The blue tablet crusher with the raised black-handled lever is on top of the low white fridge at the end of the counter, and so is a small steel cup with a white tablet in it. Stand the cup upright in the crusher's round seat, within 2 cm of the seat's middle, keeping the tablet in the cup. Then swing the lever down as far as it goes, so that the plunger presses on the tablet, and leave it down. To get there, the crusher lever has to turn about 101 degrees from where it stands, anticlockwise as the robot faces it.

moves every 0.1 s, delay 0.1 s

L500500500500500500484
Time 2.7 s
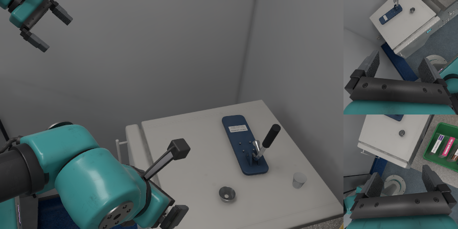C542 R499629335535580550574509434094 L429610450570571490455534417094

L504504497499501500500
L511509493498503500500
L522517486496506500500
L531525480494507499500
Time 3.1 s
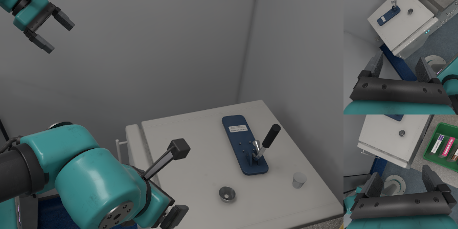C542 R499629335535580550574509434094 L434614446570570485451531419078

L537530477493507499500
L537531477493507498500
L539531478493506498500
L539530480493504498500
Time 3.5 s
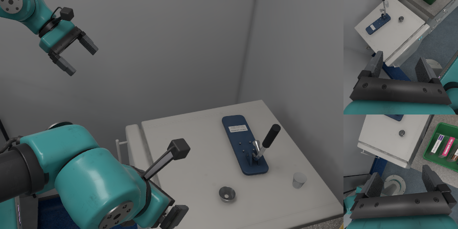C542 R499629335535580550574509434094 L449626438569567472444525421078

L540530481494502498500
L540530482495501499500
L542531483495500499500
L542531484495499499500
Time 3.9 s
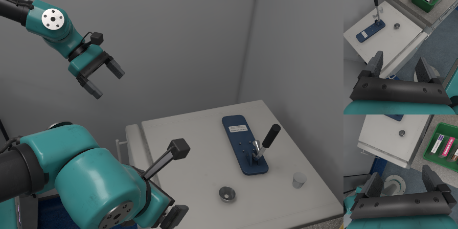C542 R499629335535580550574509434094 L469641428569562464442518421078

L542530486495498499500
L542531486496497500500
L542531486496497500500
L543531486497497500500
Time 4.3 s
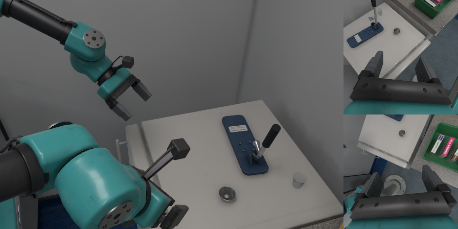C542 R499629335535580550574509434094 L485653423571560462445514418078

L542531487497497500500
L542531486497497500500
L542531486497496500500
L542531485497496500500
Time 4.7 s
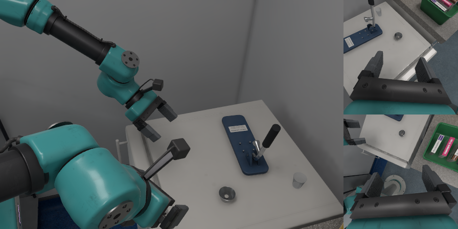C542 R499629335535580550574509434094 L504667417572559463448509415078

L542531484497497500500
L541531483498497500500
L541531482498497500500
L541530480497497500500
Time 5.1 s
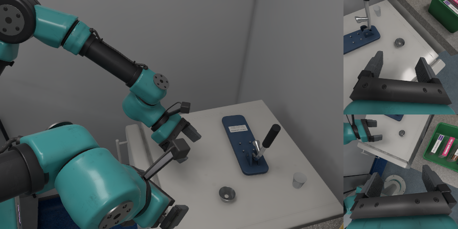C542 R499629335535580550574509434094 L525683408574558464453505412078

L540529480497497500500
L539529479497498500500
L532525482497498499500
L523518486497498499500
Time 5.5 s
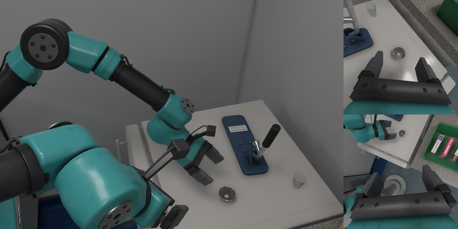C542 R499629335535580550574509434094 L539695400574557464456501410078

L514509492
hold
L501499500
hold
hold
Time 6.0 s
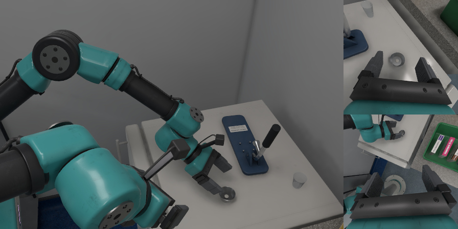C542 R499629335535580550574509434094 L544698398575555464457500410078

L501501500
L505506499
L510512498
L513518497
L513522496
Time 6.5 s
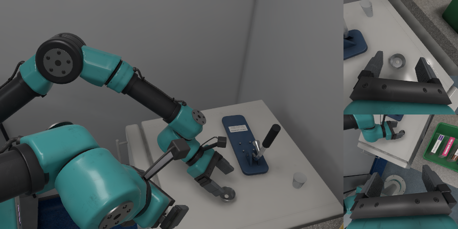C542 R499629335535580550574509434094 L546701397575555464457500410078

L510519497
L505514498500500500467
L502509499
L502506500
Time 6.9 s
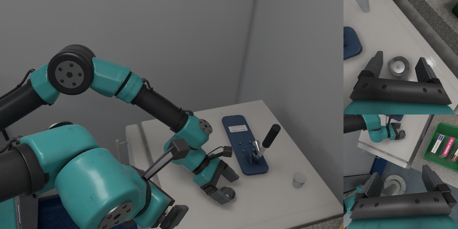C542 R499629335535580550574509434094 L551709396575555464457500410076

hold
hold
hold
hold
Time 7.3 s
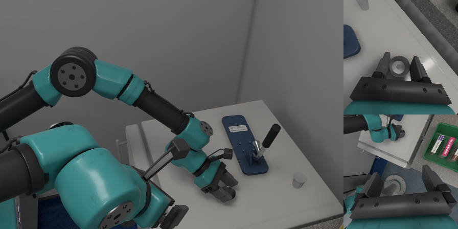C542 R499629335535580550574509434094 L551710396575555464457500410048

L500500500500500500496
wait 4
L500496500
L500491501
L501483505500501500500
L502476510
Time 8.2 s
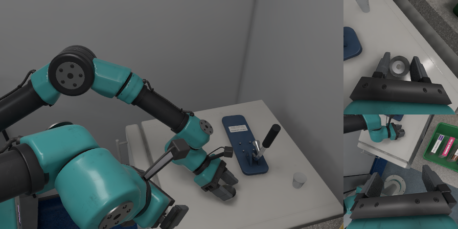C542 R499629335535580550574509434094 L551708396575555464457500410048

L503472520500501499500
L505473530500502499500
L507478540500502500500
L507486544500502500500
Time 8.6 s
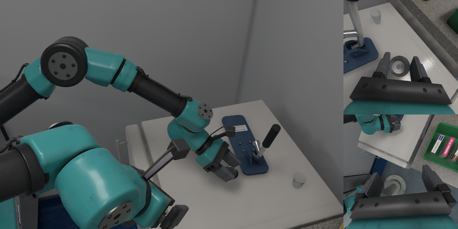C542 R499629335535580550574509434094 L553696407574555462454500411048

L508491547500502500500
L508495548
L508498548500501500500
L508500548500502499500
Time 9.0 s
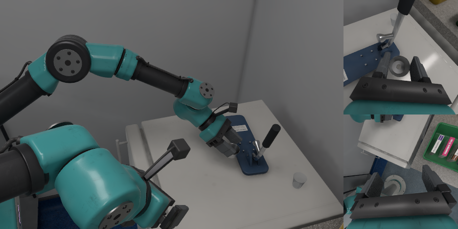C542 R499629335535580550574509434094 L556693427573555460452500412048

L508502547500502499500
L507501545500502500500
L505501536
L503501524
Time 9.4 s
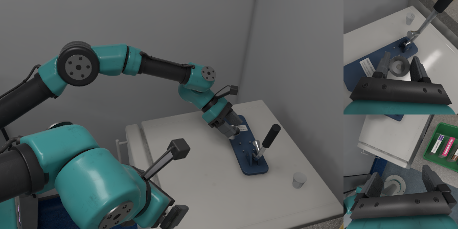C542 R499629335535580550574509434094 L559693448572555458449500414048

L502501511
hold
L500500500
hold
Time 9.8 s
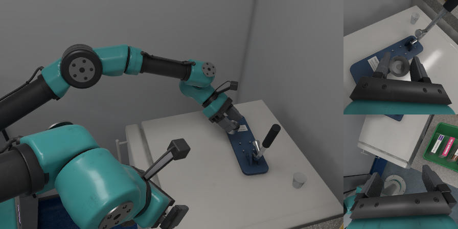C542 R499629335535580550574509434094 L560694452572555458449500414048

hold
L507502496
L516505491
L524510485
L528513483
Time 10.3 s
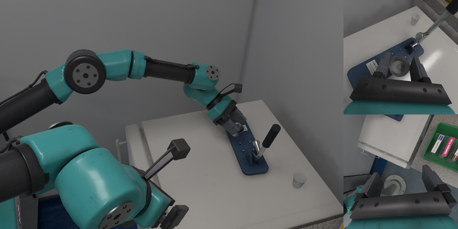C542 R499629335535580550574509434094 L566696449572555458449500414048

L523515485
L514515491
L508513496
L504511498
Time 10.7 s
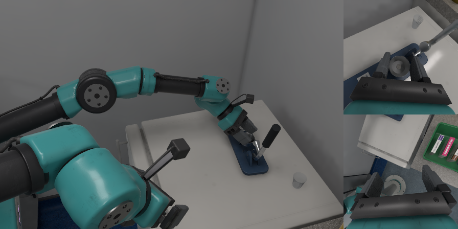C542 R499629335535580550574509434094 L573702444572555458449500414048

L501509500
L500508500
L499506500
L499504500500500500510
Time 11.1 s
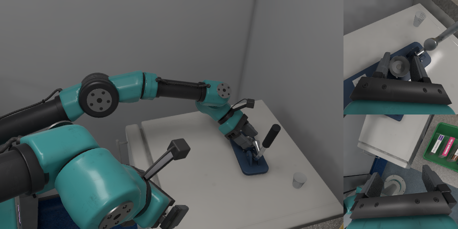C542 R499629335535580550574509434094 L573705444572555458449500414048

L500502501
hold
hold
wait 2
L498497501
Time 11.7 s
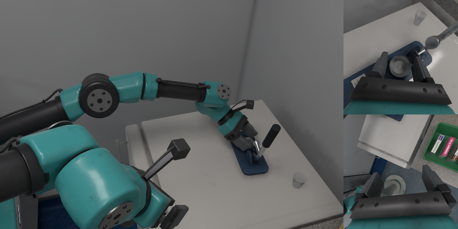C542 R499629335535580550574509434094 L573706444572555458449500414058

L495494503
L489486506
L484479508500500499500
L483470501500498496500
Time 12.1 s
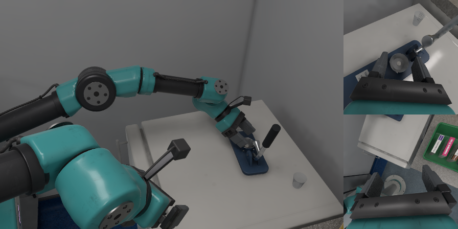C542 R499629335535580550574509434094 L570702446572555458450500414058

L484465490499495493500
L486462478500491490500
L488464472501486490500
L489468470504482493500
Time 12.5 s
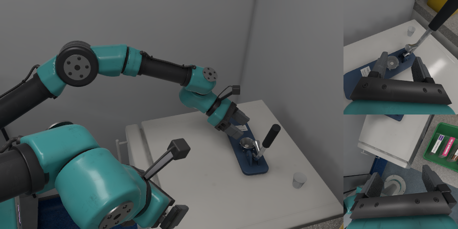C542 R499629335534580550574509434094 L563687440583545466459506409058

L488473474506480496500
L491482481505484499500
L496490488504488500500
L499492490504490500500
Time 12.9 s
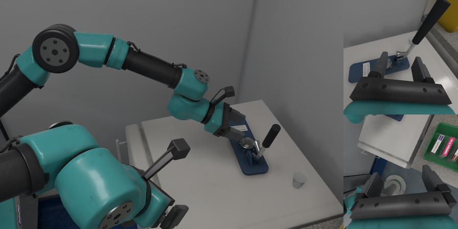C542 R499629335534580550574509434094 L559676430591542492485514402058

L498493491503491501500
L500490489503490501500
L505484482505485502500
L511479474506480501500
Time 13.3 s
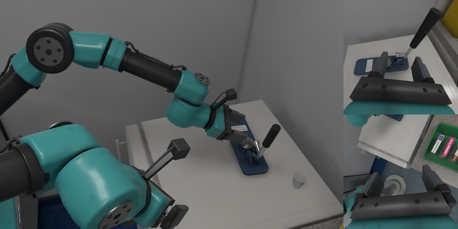C542 R499629335535580550574509434094 L560671424590543513505521402058

L516477469506479499500
L518477470504482498500
L515481475502486497500
L510487483501491497500
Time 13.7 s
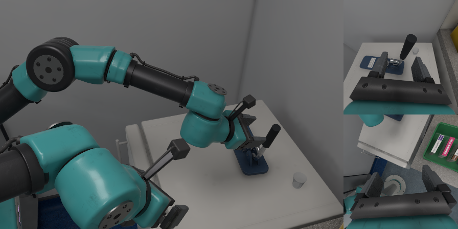C542 R499629335535580550574509434094 L566662413584540537529526408058

L505494492
hold
hold
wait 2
L506502502
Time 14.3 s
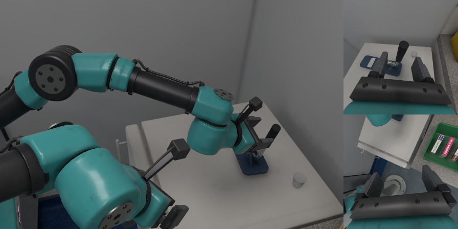C542 R499629335535580550574509434094 L568660409583538542534525409058

L513506505
L520509508501499500500
L523510510
L520509510
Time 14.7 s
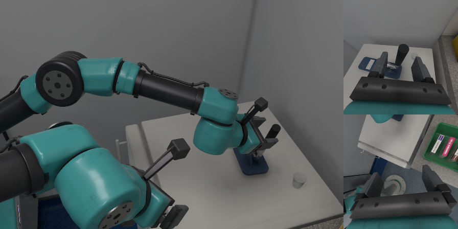C542 R499629335535580550574509434094 L573662411582538542535526410058

L515507508500501500463
L511505505
L507503504
L503500502
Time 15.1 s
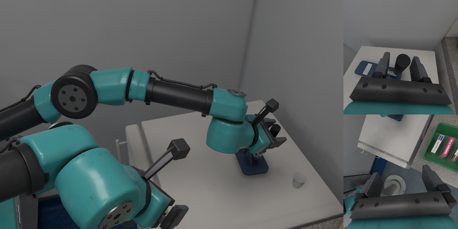C542 R499629335535580550574509434094 L580665415582538542534526410045

hold
hold
hold
hold
L499498507497499497497
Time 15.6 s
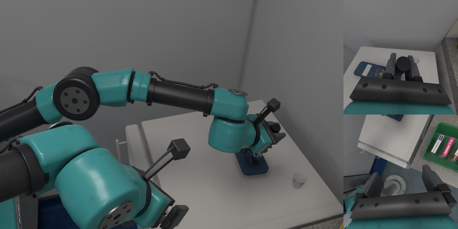C542 R499629335535580550574509434094 L581665415582538542534526410024

L498495515493498494500
L496493525487496492500
L495492533483495489500
L494494539481494488500
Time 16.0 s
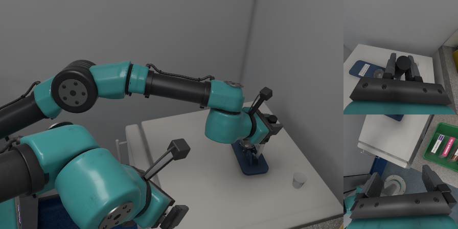C542 R499629335535580550574509434094 L580663423584536540540509409024

L494497540480493488500
L494501541480492489500
L493504540481491490500
L493508540480491490500
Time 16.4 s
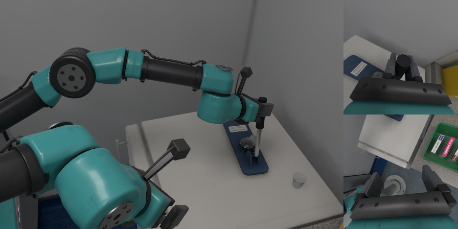C542 R499629335535580550574509434094 L577662440586533538547473416024

L493512540480490491500
L494516539480489493500
L494520536480489494500
L494524535480489494500
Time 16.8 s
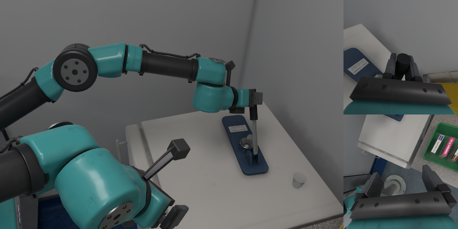C542 R499629335535580550574509434094 L574668458584535541553444437024

L494528533479488495500
L495532529479488497500
L495534526479489498500
L496537523479490498500
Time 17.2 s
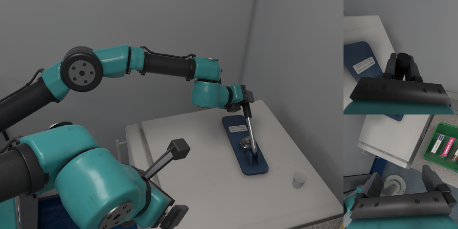C542 R499629335535580550574509434094 L571682471579543543558425468024

L497535518481491499500
L498529512484492500500
L499524508487494501500
L500517505490496500500
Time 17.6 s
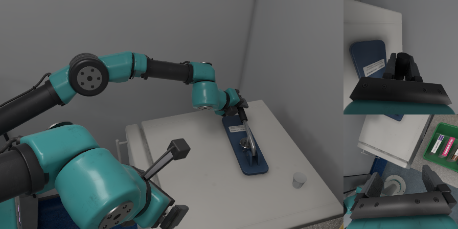C542 R499629335535580550574509434094 L570697479574555539560420498024

L500513504493497499500
L500507502495498499500
L500504502
L501502501498499500500
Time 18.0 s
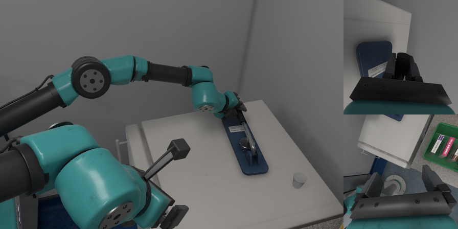C542 R499629335535580550574509434094 L570701479574557536560420505024

hold
hold
L501500501500500500510
hold
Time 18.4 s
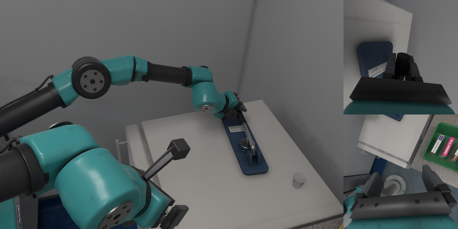C542 R499629335535580550574509434094 L570702480573558535560420506026

hold
L500500499
L499499499500500500536
L497497498
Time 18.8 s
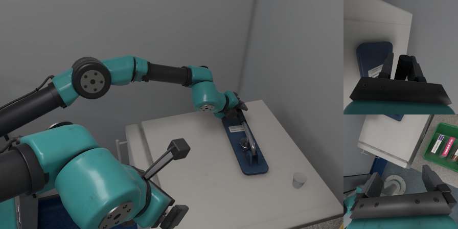C542 R499629335535580550574509434094 L570702480573558536560420507038

L493494496
L486486493
L480479490
L476471488
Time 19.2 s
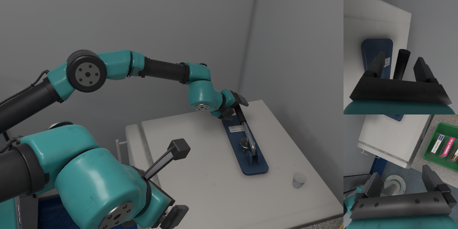C542 R499629335535580550574509434094 L565697478573558536560420506070

L474467488
L476462489
L480463491
L485470493
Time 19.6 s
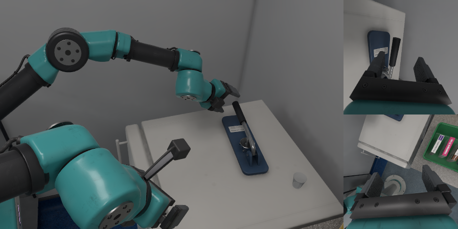C542 R499629335534580550574509434094 L555682473574558536560420506070

L491480495
L496490498
hold
L500500500
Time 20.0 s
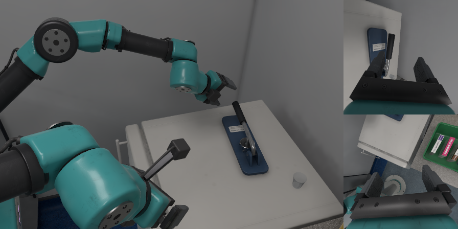C542 R499629335535580550574509434094 L551675471573558535560420506070

hold
hold
hold
hold
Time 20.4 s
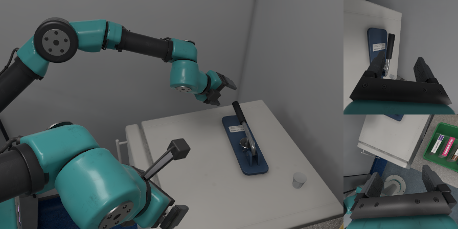C542 R499629335535580550574509434094 L551675471573558535560420506070

hold
hold
hold
hold
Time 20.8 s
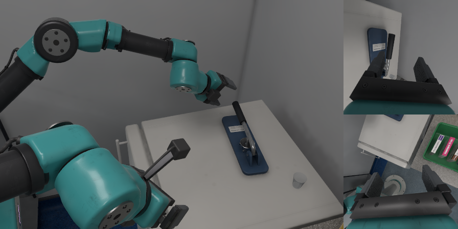C542 R499629335535580550574509434094 L551675471573558535560420506070

done
